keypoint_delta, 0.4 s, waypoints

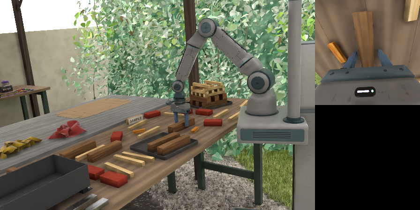R 91 554 1766, 0 100 0, -72 0 69, 64. Base. Camera 585, -2 24 97, 100 9 0

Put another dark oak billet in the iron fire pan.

R500504500499501500500501500
